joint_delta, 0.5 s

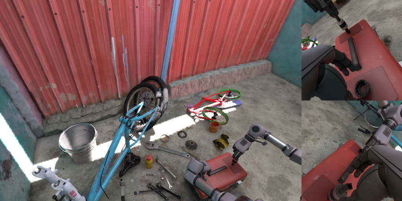R joints 8 10 79 -133 88 87, 408 -142 306, -1 0 -100, 0 100 0, 51, tips 15 14 125, 23 80 126, 5 80 125, -11 40 66, -27 37 59. L joints 19 7 50 -135 77 74, 458 136 235, -1 0 -100, 0 100 0, 57, tips 15 -11 124, 24 -83 125, 5 -83 125, -11 -40 66, -27 -38 60. Torso joints 102. Base. Camera 187 739 1335, 65 -41 -64, -53 -85 1

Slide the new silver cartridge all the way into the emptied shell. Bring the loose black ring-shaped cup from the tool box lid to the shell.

R506495430497454452499t499500500i500500500m500500500r500500500l500500501 L521493412506450453501t501500500i500500500m500500500r500500501l500500501 B500500500
